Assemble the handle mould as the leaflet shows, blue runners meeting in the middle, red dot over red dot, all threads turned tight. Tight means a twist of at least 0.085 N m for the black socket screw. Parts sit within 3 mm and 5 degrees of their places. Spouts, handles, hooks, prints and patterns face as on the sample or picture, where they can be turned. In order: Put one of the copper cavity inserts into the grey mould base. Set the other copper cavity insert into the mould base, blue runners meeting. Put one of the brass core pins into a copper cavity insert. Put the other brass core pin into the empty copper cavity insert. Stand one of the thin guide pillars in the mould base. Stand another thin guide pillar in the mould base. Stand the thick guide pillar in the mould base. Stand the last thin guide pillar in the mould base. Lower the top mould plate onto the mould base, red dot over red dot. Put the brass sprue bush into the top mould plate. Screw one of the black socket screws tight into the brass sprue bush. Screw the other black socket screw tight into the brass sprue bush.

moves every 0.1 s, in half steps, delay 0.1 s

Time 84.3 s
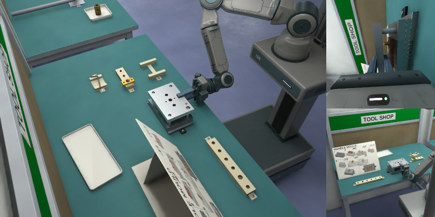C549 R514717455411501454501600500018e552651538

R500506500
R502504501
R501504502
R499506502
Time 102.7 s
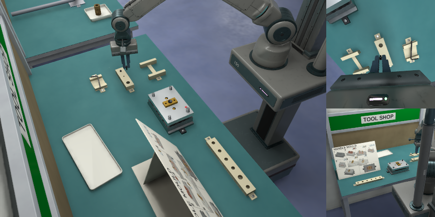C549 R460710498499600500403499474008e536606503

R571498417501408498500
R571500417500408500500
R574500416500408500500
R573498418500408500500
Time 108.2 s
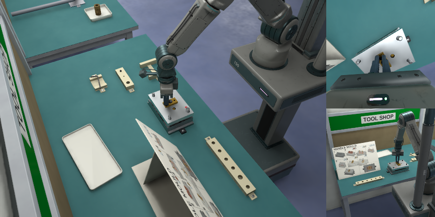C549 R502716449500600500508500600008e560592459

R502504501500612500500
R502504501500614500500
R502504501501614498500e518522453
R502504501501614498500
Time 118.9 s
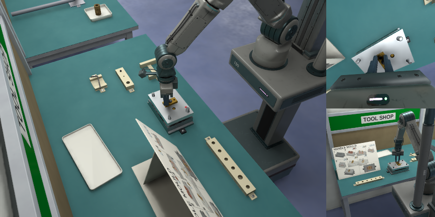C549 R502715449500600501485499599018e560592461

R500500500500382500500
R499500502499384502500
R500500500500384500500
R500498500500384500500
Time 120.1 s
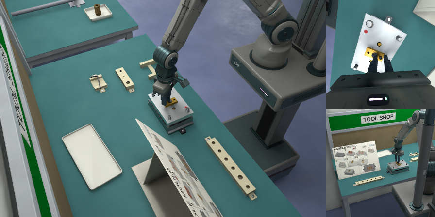C549 R502716449500600501454501411018e549592484

R501502502500384500500
R500500500500384500500
R498500499500390500500
R500500500500430500500
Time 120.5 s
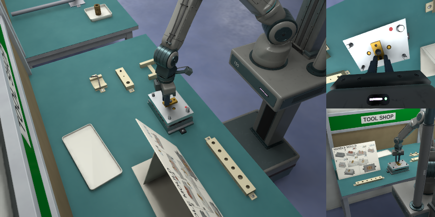C549 R502716449500600500535500406018e546594493

R500500500500472500500
hold
R500500500500502500482
hold
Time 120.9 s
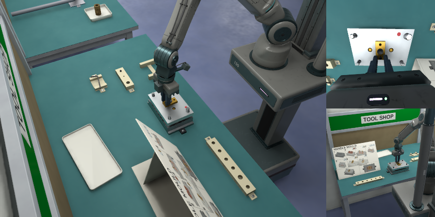C549 R502716449500600500554500416018e544596496

R500500500
hold
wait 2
R500500500500544500500e510492480
R500500500500590500500
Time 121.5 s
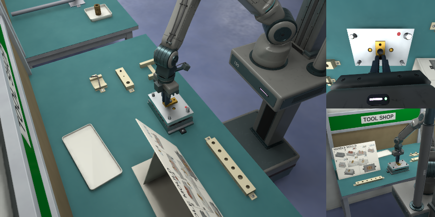C549 R502716449500600500554500416008e544596496

R500500500500612500500
R500500500501614498500
R500500500499614498500
R500500500500614500500
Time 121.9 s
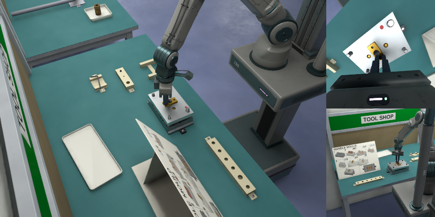C549 R502716449500600500485500401008e547593489

R500500500500614500500
R500500500500614500500
R500500500500614500500
R500500500501614498500e518494453
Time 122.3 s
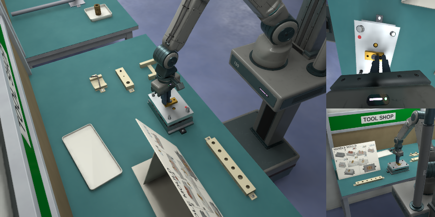C549 R502716449500600500418500443008e551591481

R500500500501614498500
R502500501501614498500
R502500501500614500500
R500500500501614498500
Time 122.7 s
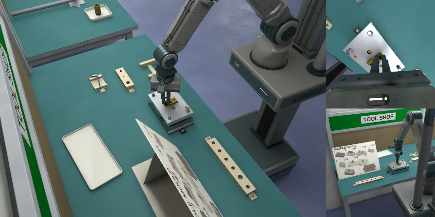C549 R502716449500600500402500522008e554590473

R500500500501614498500
R500500500501612498500
R500500500500612500500
R500500500500614500500
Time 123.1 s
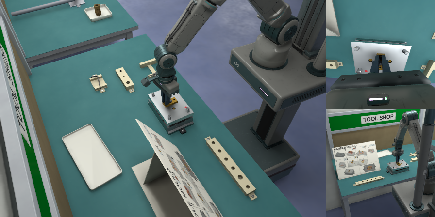C549 R502716449500600500449500586008e558591465

R500500500501614498500
R500500500501614498500
R500500500500614500500
R502500501502614501500
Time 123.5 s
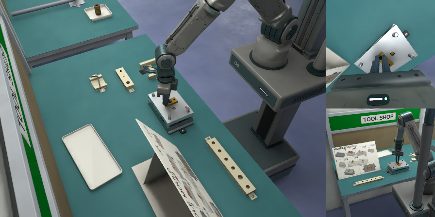C549 R502716449500600500538500593008e562593455

R502500501502614501500
R500500500501614498500e520520454
R500500500501614498500
R500500500500614500500
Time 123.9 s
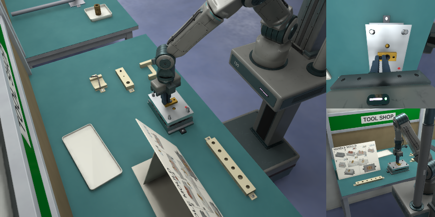C549 R502715449500600500589500545008e565595449

R500500500500614500500
R500500500500614500500
R500500500502614501500
R500500500502608499500
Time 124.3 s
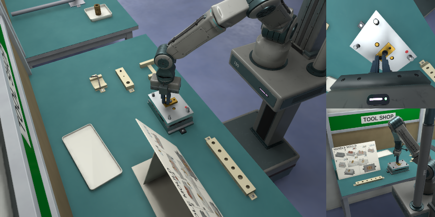C549 R502715449500600500594500465008e568600441

R500500500501584498500
R500500500500554500511
R500500500500526500500
hold
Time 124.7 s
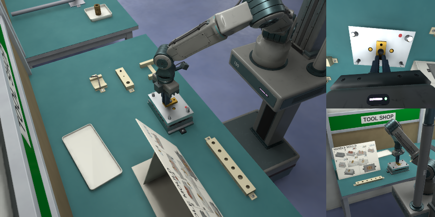C549 R502715449500600500557500418016e571604435

hold
hold
hold
R502500501500454500500
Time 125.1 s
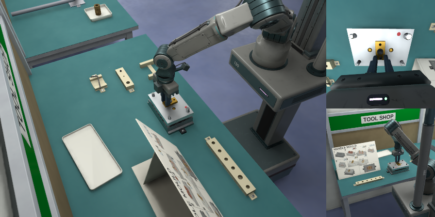C549 R502715449500600500554500416019e571604435

R502500501499408502500e490480524
R499498502499384502500
R500500500500382500500
R498498499500382500500
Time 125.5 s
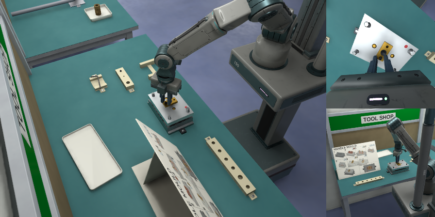C549 R502715449500600500593500463019e569601439

R500498500500384500500
R500500500500384500500
R500500500500384500500
R500500500498384499500
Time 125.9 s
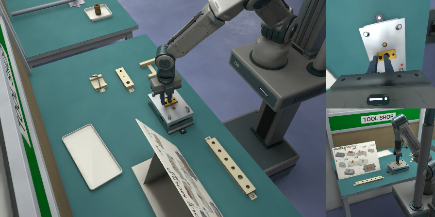C549 R502716449500600501589500545019e565596447

R500498500498384499500
R500498500500382500500
R500498500499382502500
R502500501500384500500
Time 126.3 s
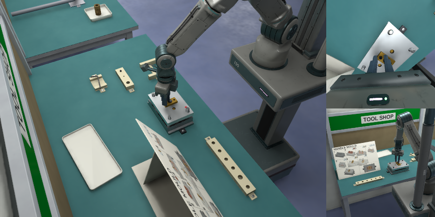C549 R502715449500600500526500597019e562593456

R499500502500384500500
R498500499500384500500e486494533
R500500500500384500500
R502500501500384500500
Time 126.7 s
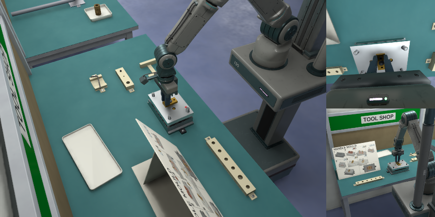C549 R502715449500600500446500584019e558591464

R499500502500384500500
R500500500500384500500
R501500498500384500500
R500500500500384500500
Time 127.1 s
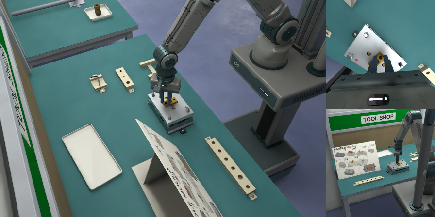C549 R502716449500600500401500516019e555591472

R499500502500384500500
R499500502500384500500
R502500501500384500500
R502500501498382499500
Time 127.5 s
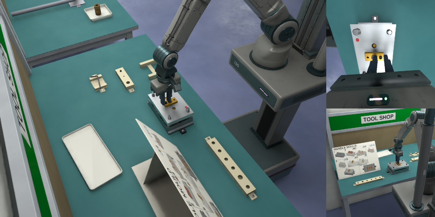C549 R502716449500600501422501438019e551591480

R500500500498382499500e484508537
R500500500499384502500
R501502498499384502500
R500502500500384500500
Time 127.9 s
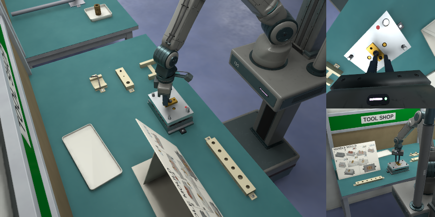C549 R502716449500600500494500400019e548593488

R498500501500392500500
R499500502500430500500
R502500501
R500500500500496500500
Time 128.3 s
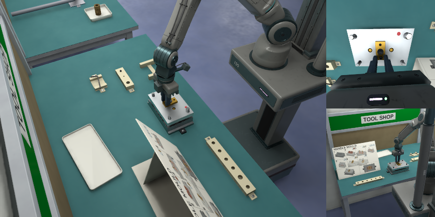C549 R502716449500600500554500416019e544596495

R500500500500500500482
R500500500
hold
hold
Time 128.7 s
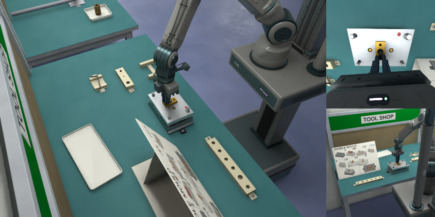C549 R502716449500600500554500416008e544596496

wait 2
R500500500500548500500
R500500500500594500500
R500500500500614500500
R500500500500616500500
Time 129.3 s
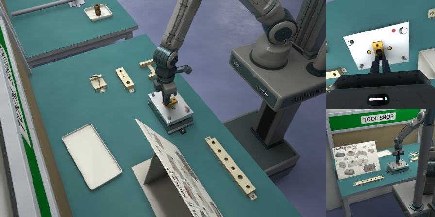C549 R502716449500600500525500403008e546594492

R500500500500616500500
R500500500500616500500
R500500500500616500500
R500500500500618500500
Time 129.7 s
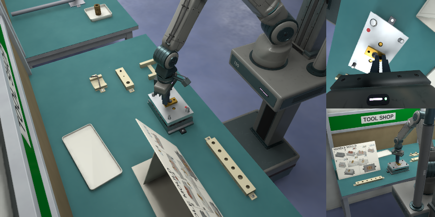C549 R502716449500600500445500416008e549592485

R500500500501618498500
R502500501501616498500e520496456
R502500501500616500500
R502500501500616500500
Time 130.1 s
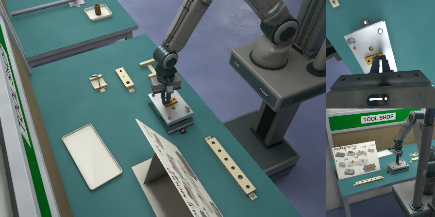C549 R502716449500600500401500485008e553591476

R502500501501616498500
R502500501501616498500
R502500501501616498500
R502500501501616498500
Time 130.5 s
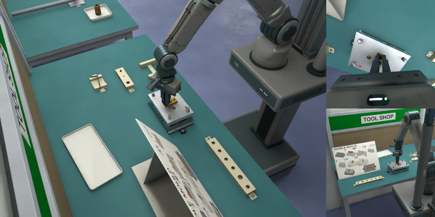C549 R502716449500600500423500564008e556591468

R502500501501616498500
R502500501501616498500
R502500501500616500500
R502500501500618500500e518512453
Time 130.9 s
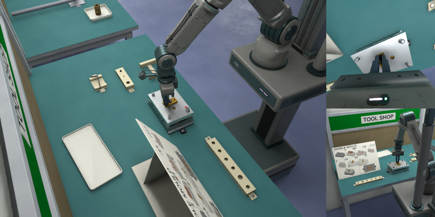C549 R502716449500600500495500600008e560592460

R502500501501618498500
R502500499501616498500
R502500501501616498500
R502500501500616500500
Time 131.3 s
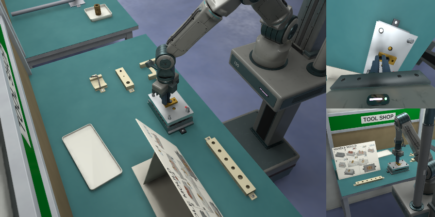C549 R502716449500600500571500570008e564594451

R500500500500616500500
R500500500501616498500
R500500500501618498500
R500500500501618498500e520528454
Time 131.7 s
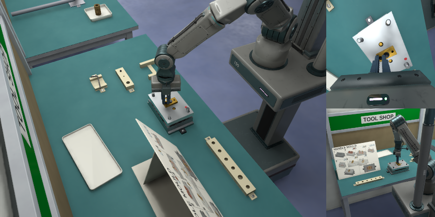C549 R502716449500600500600500494008e567598443

R500500500502616501500
R500500500502614501500
R500500500500600500500
R500500500500578500500
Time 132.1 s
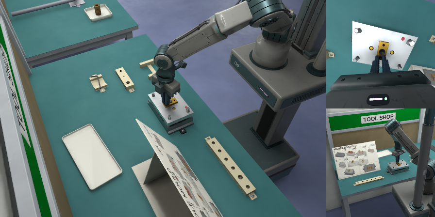C549 R502716449500600500563500422008e571604435

R500500500500546500500
hold
hold
hold
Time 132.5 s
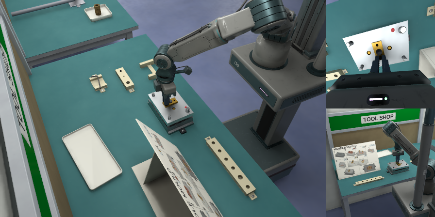C549 R502715449500600500531500405008e572606432

R500500500500500500516
hold
hold
hold
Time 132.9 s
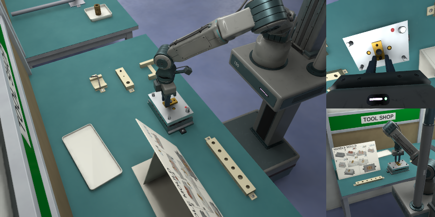C549 R502716449500600500530500405024e572606432

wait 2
R492484512500484500500
R479468527500462500500
R459470550500432500500
R446486567500406500500
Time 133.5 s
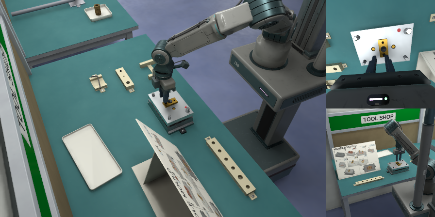C549 R499711453500600500547500412024e571604434

R437498577500392500500
R436500579500388500500e433498569
R437500577500388500500e437504571
R437502575500388500500e440506574
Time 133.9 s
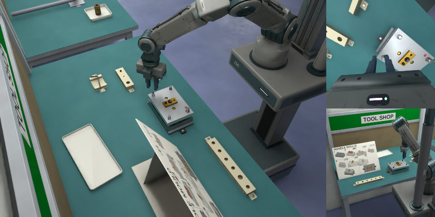C549 R486711468500600500595500469024e558602448

R437502577498388501500e442508579
R438502579498388501500
R439502577499388502500
R437502577499388502500
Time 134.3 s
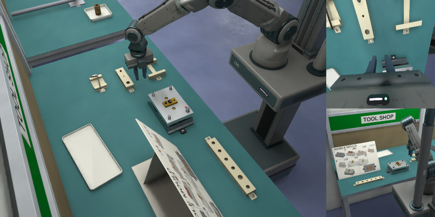C549 R473711484500600500588500547024e546604464

R437500577500388500500
R439500577500388500500
R439502577499388502500
R439506577499390502500
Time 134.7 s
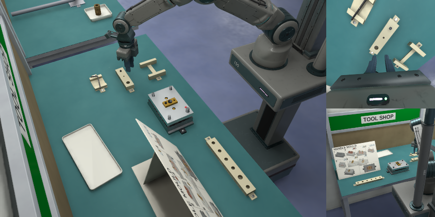C549 R460712500501600500528500596024e536609481

R442522572499396502500
R450544562499408502500
R467556540499440502500
R486556519500474500500
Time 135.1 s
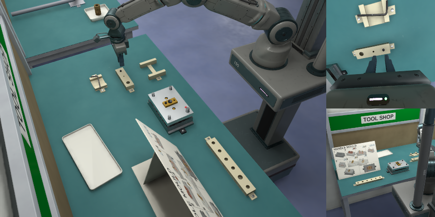C549 R449718514501600500459500591024e528620497

R498536501
R499514498501498502500
hold
R500498500
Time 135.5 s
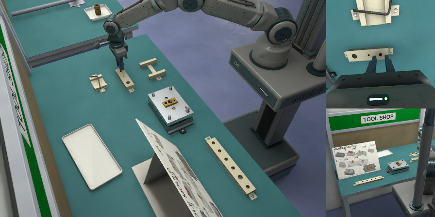C549 R448724515500600500454500589024e525627500

hold
hold
R500512500
R501524498500498500500
R499530498
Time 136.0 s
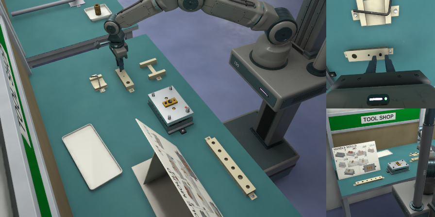C549 R448725515500600500454500589024e525627500

R498524499500498500500
R500516500
hold
hold
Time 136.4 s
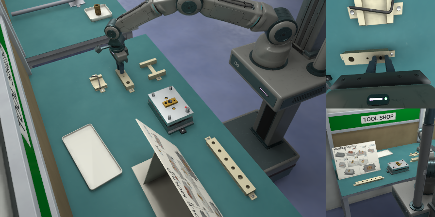C549 R448730515500600500452500588023e524630500

R500500500500500500476
hold
hold
hold
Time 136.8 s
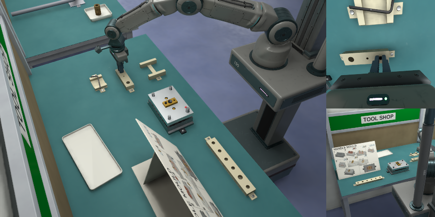C549 R448730515500600500452500588008e524630500

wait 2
R500476500
R501450498500498500500
R509422492500488500500
R520412481501472498500e527434485
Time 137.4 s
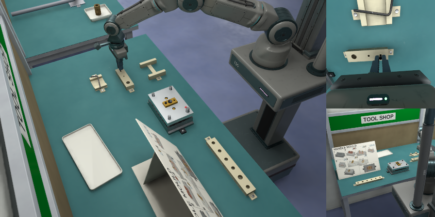C549 R448723515500600500451500587008e525627500

R538420464500446500500e537420480
R554440446500420500500
R565466436500404500500
R569484431501400498500
